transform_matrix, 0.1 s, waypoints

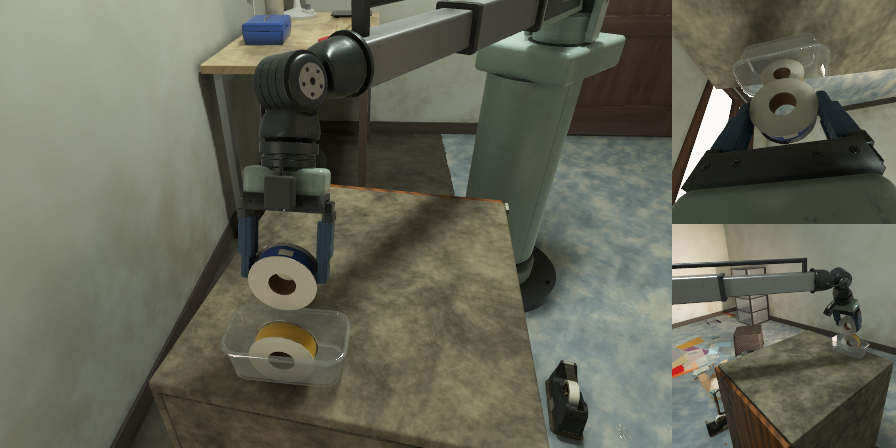R 283 -1098 147, 28 -32 -91, 74 67 0, 83. Camera 640 -1311 484, -64 53 -55, 64 76 -2
matrix: -0.604 0.745 0.284 0.283 0.674 0.667 -0.317 -1.098 -0.425 0.000 -0.905 0.147; gripper: 0.083

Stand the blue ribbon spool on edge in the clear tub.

matrix: -0.611 0.740 0.281 0.284 0.671 0.673 -0.311 -1.098 -0.419 -0.002 -0.908 0.143; gripper: 0.069
